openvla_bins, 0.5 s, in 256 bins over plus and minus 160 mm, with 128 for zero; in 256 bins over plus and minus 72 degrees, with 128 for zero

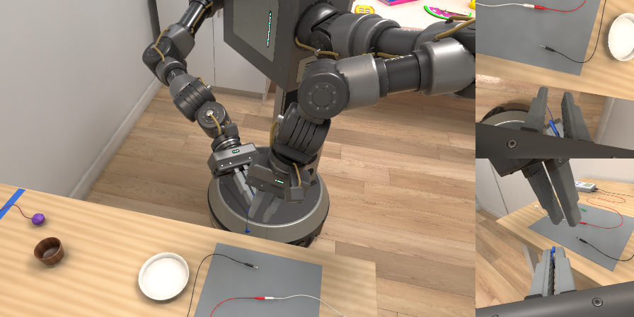R 32 85 771, 42 84 -34, -85 23 -48, 4. L 45 110 711, -31 77 56, -94 -34 -6, 20. Camera 682, 2 -70 -71

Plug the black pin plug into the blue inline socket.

128 128 128 128 128 128 0 122 143 120 114 159 168 46
